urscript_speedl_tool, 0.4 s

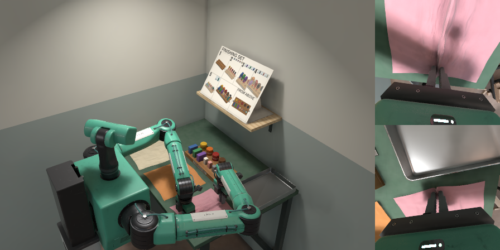R 169 1307 1311, 0 100 0, 52 0 -86, 7. L -21 1307 1194, 1 100 0, 51 -1 -86, 9. Base. Camera 1321, -1 54 84, 100 1 0

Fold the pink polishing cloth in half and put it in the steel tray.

speedl(in_tool([-0.002, 0.000, -0.001, 0.00, 0.00, 0.00]), a=5) # right
rq_move(250) # right
speedl(in_tool([0.001, -0.001, 0.000, 0.00, 0.00, 0.00]), a=5) # left
rq_move(246) # left
set_base([0.000, 0.000, 0.000])
